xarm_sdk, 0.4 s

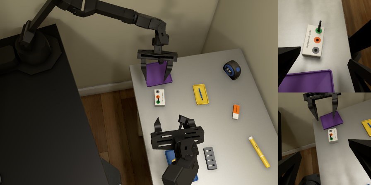R 422 -77 219, 15 80 -58, 98 -22 -5, 66. L 476 149 85, -28 -55 -79, -90 44 1, 66. Camera 214 -352 1056, 16 43 -89, 93 -36 0
right.set_servo_cartesian([422.4, -77.4, 218.7, -175.2, -54.2, 73.7])
right.set_gripper_position(850)
left.set_servo_cartesian([475.7, 148.8, 85.2, 179.4, -38.2, -115.9])
left.set_gripper_position(850)

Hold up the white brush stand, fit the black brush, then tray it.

right.set_servo_cartesian([431.3, -72.3, 215.7, -174.5, -54.4, 72.2])
left.set_servo_cartesian([480.4, 139.0, 63.2, 178.3, -37.8, -116.9])
